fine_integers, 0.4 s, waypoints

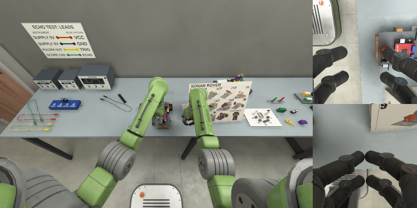R 513 -209 901, 0 0 -100, 0 -100 0, 0, tips 19 -8 146, 18 8 147, -18 9 147, -18 -8 147. L 479 -7 993, 0 0 -100, 100 -6 0, 44, tips 18 29 146, 18 -30 147, -18 -30 146, -18 29 146. Base. Head 0 52. Camera 109 -1 1604, 62 0 -79, 0 -100 0
51300,-20902,90137,-31408,-44,29,0,1866,-764,14624,1842,817,14679,-1842,860,14675,-1842,-831,14653,47851,-683,99348,-22812,-21519,-3,4360,1803,2943,14612,1842,-3016,14663,-1842,-2974,14624,-1842,2948,14633,0,0,0,-2,9023

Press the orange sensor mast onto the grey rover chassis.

51299,-20888,90128,-31412,-46,22,0,1861,-762,14619,1842,823,14683,-1842,829,14662,-1842,-900,14647,45596,1397,101252,-22717,-21440,76,4343,1802,2897,14610,1842,-3024,14657,-1842,-2981,14618,-1842,2959,14627,-3,-1,0,-4,9023
